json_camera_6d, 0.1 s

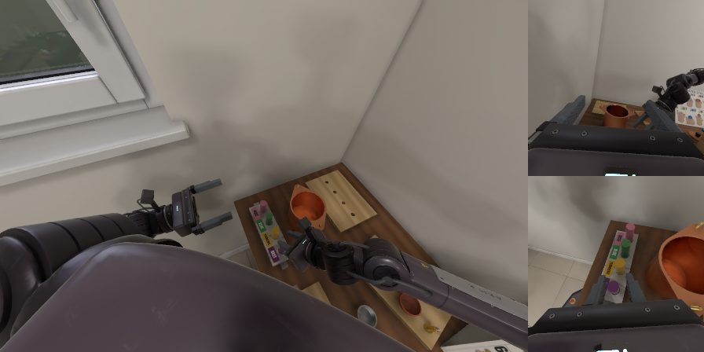R 72 201 561, -44 8 89, 73 -55 41, 35. L -113 60 472, 92 -33 20, 38 66 -65, 110. Base. Camera 698, 0 -60 -80
{"right": {"position": [0.072, 0.201, 0.561], "rotation": [-0.523, -0.832, -0.186, 0.728, -0.550, 0.409], "gripper": 0.035}, "left": {"position": [-0.113, 0.060, 0.472], "rotation": [-0.083, -0.671, -0.737, 0.377, 0.663, -0.646], "gripper": 0.110}, "base": [0.000, 0.000, 0.000]}

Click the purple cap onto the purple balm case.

{"right": {"position": [0.087, 0.168, 0.542], "rotation": [-0.524, -0.831, -0.183, 0.727, -0.549, 0.411], "gripper": 0.035}, "left": {"position": [-0.113, 0.060, 0.472], "rotation": [-0.082, -0.671, -0.737, 0.377, 0.664, -0.646], "gripper": 0.110}, "base": [0.000, 0.000, 0.000]}
